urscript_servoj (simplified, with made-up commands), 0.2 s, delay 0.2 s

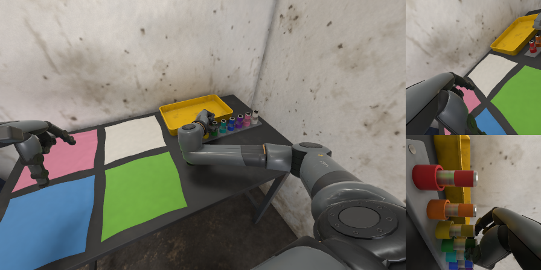R joints 42 50 -61 104 -11 -101 46, 612 -288 870, 12 -82 -55, 96 -3 26, 5, tips 16 33 123, 25 63 124, 6 45 64, -14 43 57. L joints 88 101 -69 125 -89 64 -141, 471 193 1023, 0 0 -100, -99 17 0, 71, tips 17 13 122, 29 -105 124, 6 -44 75, -13 -40 67. Torso joints 550. Base. Camera 127 -32 1310, 68 -28 -68, -38 -92 0
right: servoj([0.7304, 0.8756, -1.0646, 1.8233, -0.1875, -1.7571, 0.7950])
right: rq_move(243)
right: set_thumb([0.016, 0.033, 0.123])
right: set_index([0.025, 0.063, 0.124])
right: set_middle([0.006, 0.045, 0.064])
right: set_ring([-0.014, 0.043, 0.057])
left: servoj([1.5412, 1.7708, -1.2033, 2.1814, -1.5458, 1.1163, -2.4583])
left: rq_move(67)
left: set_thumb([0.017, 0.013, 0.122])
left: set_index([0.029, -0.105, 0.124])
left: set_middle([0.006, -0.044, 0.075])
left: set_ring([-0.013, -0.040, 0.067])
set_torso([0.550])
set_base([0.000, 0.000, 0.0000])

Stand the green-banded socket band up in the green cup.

right: servoj([0.7264, 0.8737, -1.0674, 1.8166, -0.1906, -1.7515, 0.7994])
right: rq_move(255)
right: set_thumb([0.021, 0.053, 0.116])
right: set_index([0.023, 0.043, 0.116])
right: set_ring([-0.013, 0.043, 0.057])
left: rq_move(66)
left: set_index([0.029, -0.105, 0.123])
set_base([0.000, 0.000, -0.0001])
